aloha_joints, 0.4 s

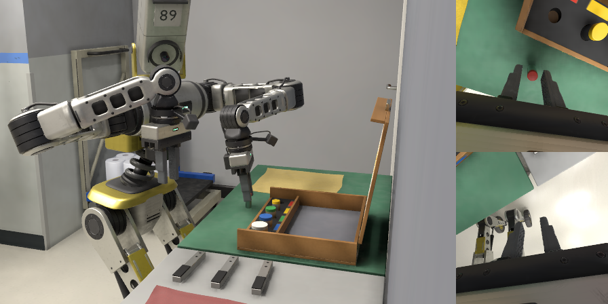R joints 103 75 -78 119 -75 109 -133, 340 -320 152, 0 0 -100, 0 -100 0, 27. L joints 96 4 -94 99 -93 91 -60, 376 -46 38, 15 8 -99, 43 -90 0, 32. Torso joints 331. Base. Camera 1062 -1149 485, -54 80 -25, 83 56 0
[1.676, 0.078, -1.643, 1.734, -1.622, 1.580, -1.039, 0.29, 1.801, 1.309, -1.369, 2.079, -1.301, 1.908, -2.319, 0.25, 0.331, 0.000, 0.000, 0.000]

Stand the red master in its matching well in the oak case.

[1.674, 0.079, -1.644, 1.734, -1.625, 1.577, -1.039, 0.00, 1.801, 1.309, -1.369, 2.078, -1.301, 1.908, -2.319, 0.25, 0.331, 0.000, 0.000, 0.000]
